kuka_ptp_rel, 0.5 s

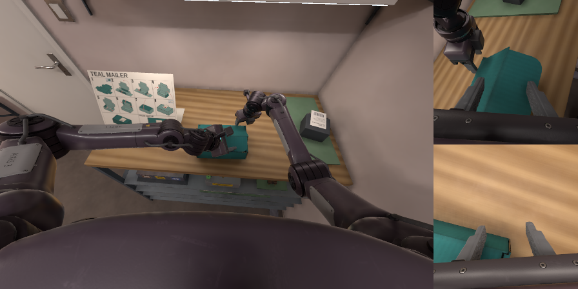R joints 40 6 -17 57 -54 -67 48, 655 -113 71, 29 11 -95, 34 -94 0, 60. L joints 70 42 -98 117 -21 -33 53, 474 -40 171, 50 -57 -65, -86 -28 -42, 64. Torso joints 876. Base. Head 3 58. Camera 124 3 692, 53 2 -85, 4 -100 0

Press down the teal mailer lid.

R: PTP_REL {A1 -0.48, A2 0.31, A3 0.65, A4 0.77, A5 -1.39, A6 -0.13, A7 -0.21}
L: PTP_REL {A1 -0.11, A2 -4.32, A3 2.02, A4 -7.77, A5 -4.81, A6 4.84, A7 3.96}
